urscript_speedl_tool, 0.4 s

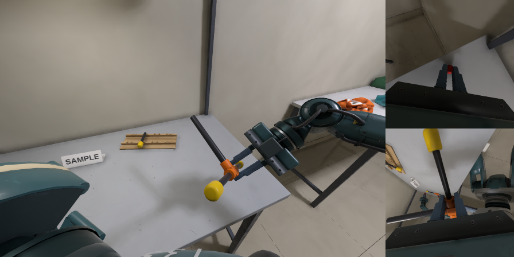R 103 279 211, -74 65 -15, 52 42 -74, 22. L -839 410 255, -50 85 17, 31 -1 95, 13. Base. Camera 448, 0 58 81, 100 0 0

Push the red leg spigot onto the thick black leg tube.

speedl(in_tool([0.000, 0.000, 0.000, 0.00, 0.00, 0.00]), a=5) # right
rq_move(255) # right
speedl(in_tool([0.009, 0.001, -0.013, 0.00, 0.00, 0.00]), a=5) # left
rq_move(254) # left
set_base([0.000, 0.000, 0.000])
